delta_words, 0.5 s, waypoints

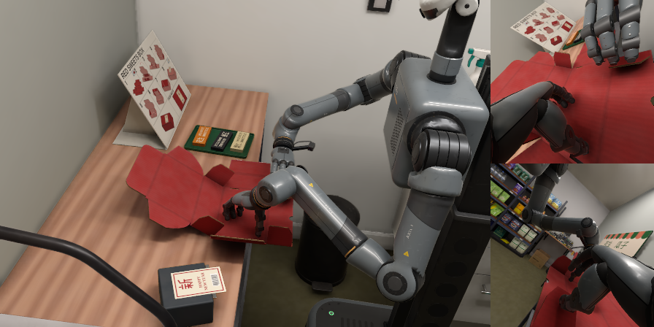R 165 875 1150, -9 78 -63, -11 -63 -77, 50, tips 17 14 123, 27 80 125, 6 80 124, -16 80 121. L 60 914 1045, -2 100 0, 63 1 -77, 78, tips 16 1 123, 28 -93 125, 6 -94 124, -17 -95 121. Base. Camera 931, 3 56 82, 100 -6 0

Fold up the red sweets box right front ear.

R left 4 down 19 near 10 tipaway 0 close 1t500501501i500500500r500500500 L right 1 down 17 near 2 tipnear 1 tipright 1 open 1t500500500i500499500m500500501r500501500 B500500500
